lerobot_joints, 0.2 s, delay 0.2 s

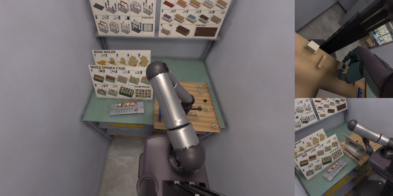R joints -23 70 -44 115 -130 -65 -57, 284 -66 34, 2 17 -99, -100 9 0, 19, tips 15 23 124, 15 71 126, 7 44 74, -10 40 66, -21 39 60. Torso joints 820. Base. Head 3 57. Camera 12 158 842, 54 3 -84, 5 -100 0
{"j1.pos": -23.4, "j2.pos": 69.9, "j3.pos": -44.4, "j4.pos": 115.2, "j5.pos": -129.7, "j6.pos": -65.1, "j7.pos": -56.7, "grip.pos": 20, "thumb_x.pos": 14.9, "thumb_y.pos": 23.1, "thumb_z.pos": 124.3, "index_x.pos": 15.0, "index_y.pos": 70.8, "index_z.pos": 125.6, "middle_x.pos": 6.6, "middle_y.pos": 43.8, "middle_z.pos": 74.0, "ring_x.pos": -9.7, "ring_y.pos": 40.0, "ring_z.pos": 65.8, "little_x.pos": -21.2, "little_y.pos": 39.0, "little_z.pos": 59.7, "t1.pos": 820.3, "forward.pos": 0.0, "left.pos": 0.0, "turn_left.pos": 0.0, "pan.pos": 2.8, "tilt.pos": 57.3}

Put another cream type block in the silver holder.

{"j1.pos": -23.4, "j2.pos": 69.9, "j3.pos": -44.3, "j4.pos": 115.2, "j5.pos": -129.6, "j6.pos": -65.0, "j7.pos": -56.8, "grip.pos": 8, "thumb_x.pos": 14.9, "thumb_y.pos": 31.5, "thumb_z.pos": 124.3, "index_x.pos": 15.0, "index_y.pos": 64.8, "index_z.pos": 125.6, "middle_x.pos": 6.6, "middle_y.pos": 43.2, "middle_z.pos": 73.4, "ring_x.pos": -9.7, "ring_y.pos": 39.9, "ring_z.pos": 65.1, "little_x.pos": -20.8, "little_y.pos": 39.8, "little_z.pos": 59.1, "t1.pos": 820.3, "forward.pos": -0.1, "left.pos": 0.2, "turn_left.pos": 0.0, "pan.pos": 2.7, "tilt.pos": 57.3}
